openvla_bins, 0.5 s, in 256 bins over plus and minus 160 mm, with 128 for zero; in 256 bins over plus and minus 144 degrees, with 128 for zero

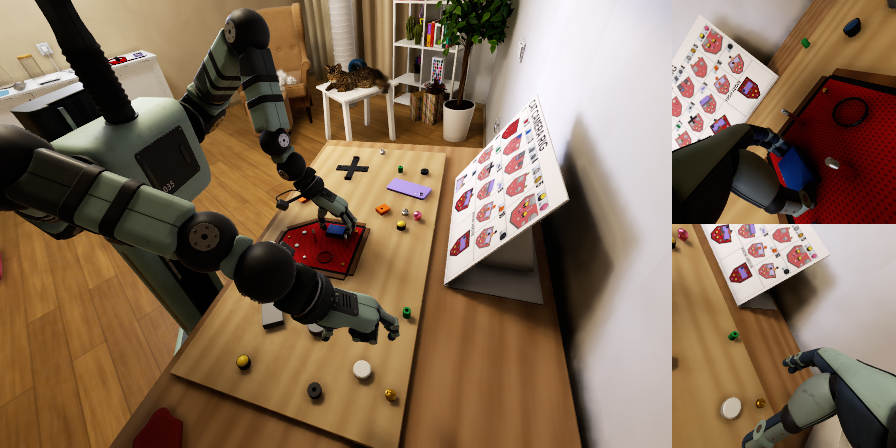R 34 168 482, 11 74 66, 99 -10 -5, 81, tips 13 -11 103, 20 89 104, 5 90 105, -9 34 55. L 2 13 828, 13 74 66, -93 -14 33, 56, tips 13 -5 105, 20 -73 105, 5 -74 106, -8 -34 55. Base. Camera 590, -11 -74 -66

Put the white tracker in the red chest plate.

134 167 163 128 128 128 177 128 141 129 128 113 129 128 115 128 128 128 128 126 75 101 130 140 140 177 128 128 128 128 128 128 128 128 128 128 128 128 128 128 128
